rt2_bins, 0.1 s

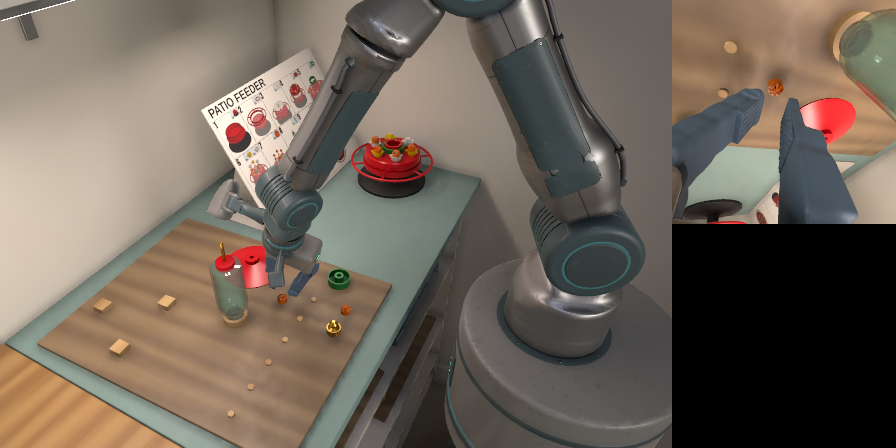R 484 111 53, 28 -18 -94, 96 15 25, 22. Base. Camera 64 645 694, 39 -69 -61, -88 -48 -1

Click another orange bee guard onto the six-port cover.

0 128 128 125 128 128 128 192 128 128 128
